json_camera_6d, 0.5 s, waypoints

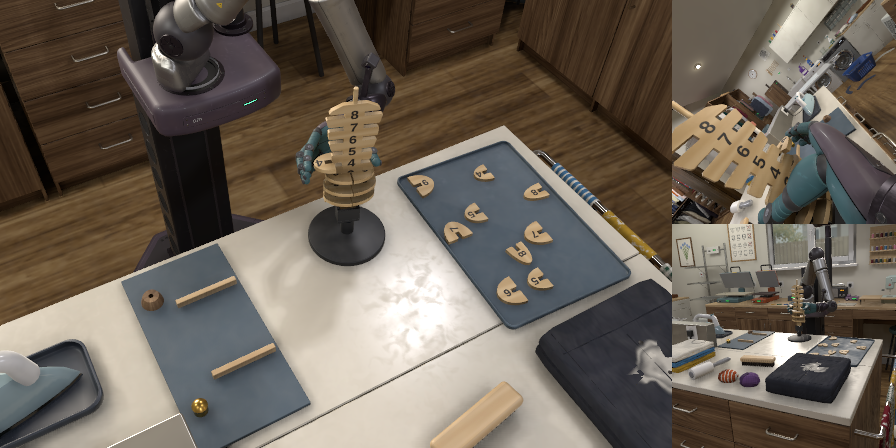R 10 -102 1250, 21 75 -62, -98 13 -18, 96, tips 15 -15 121, 21 109 122, 4 109 123, -13 110 120, -28 107 100. Base. Camera 1950, 1 -66 -75
{"arm": {"position": [0.010, -0.102, 1.250], "rotation": [0.058, -0.648, -0.760, -0.975, 0.125, -0.182], "gripper": 0.096, "thumb": [0.015, -0.015, 0.121], "index": [0.021, 0.109, 0.122], "middle": [0.004, 0.109, 0.123], "ring": [-0.013, 0.110, 0.120], "little": [-0.028, 0.107, 0.100]}, "base": [0.000, 0.000, 0.000]}

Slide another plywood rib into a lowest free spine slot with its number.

{"arm": {"position": [0.010, -0.103, 1.251], "rotation": [0.059, -0.652, -0.756, -0.976, 0.122, -0.181], "gripper": 0.067, "thumb": [0.016, 0.014, 0.126], "index": [0.021, 0.094, 0.126], "middle": [0.004, 0.101, 0.125], "ring": [-0.012, 0.105, 0.122], "little": [-0.028, 0.103, 0.103]}, "base": [-0.001, 0.000, 0.000]}
